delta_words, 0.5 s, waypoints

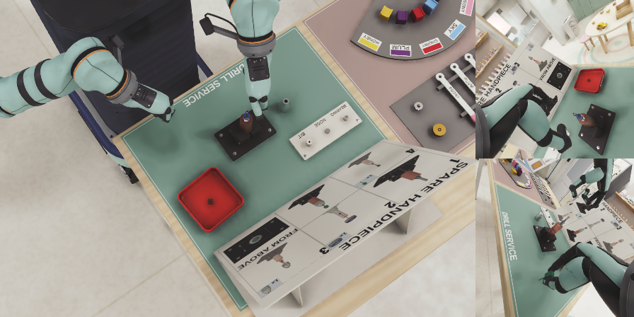R -139 1157 448, 5 100 -2, 93 -5 -36, 2, tips 13 28 104, 14 48 105, 6 38 53. L 40 1067 445, 0 100 1, -21 0 98, 25, tips 13 -13 91, 13 -66 91, 5 -36 62. Base. Camera 1234, 1 95 30, 100 -1 0

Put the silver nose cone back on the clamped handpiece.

R near 1 tipaway 0 close 2t502508498i501491497m500500500 L right 1 open 49t501522514i505478513m499457543 B500500500
